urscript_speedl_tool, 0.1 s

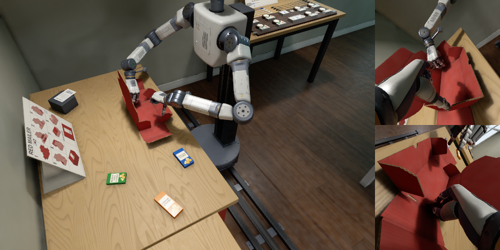R -348 1003 1221, -21 97 -11, 45 -1 -89, 0, tips 16 42 123, 22 55 126, 1 52 124, -10 43 56, -22 42 51. L -182 922 1078, -39 91 15, 58 37 -73, 71, tips 15 12 123, 15 -106 123, 6 -44 74, -10 -40 66, -21 -39 59. Base. Camera 1041, -1 71 71, 100 1 0

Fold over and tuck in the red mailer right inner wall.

speedl(in_tool([0.000, 0.000, 0.000, 0.00, 0.00, 0.00]), a=5) # right
rq_move(255) # right
set_thumb([0.000, 0.000, 0.000]) # right
set_index([0.000, 0.000, 0.000]) # right
set_middle([0.000, 0.000, 0.000]) # right
set_ring([0.000, 0.000, 0.000]) # right
set_little([0.000, 0.000, 0.000]) # right
speedl(in_tool([-0.005, -0.003, 0.015, 0.00, 0.00, 0.00]), a=5) # left
rq_move(65) # left
set_thumb([0.000, 0.000, 0.000]) # left
set_index([0.000, 0.000, 0.000]) # left
set_middle([0.000, 0.000, 0.000]) # left
set_ring([0.000, 0.000, 0.000]) # left
set_little([0.000, 0.000, 0.000]) # left
set_base([0.000, 0.000, 0.00])
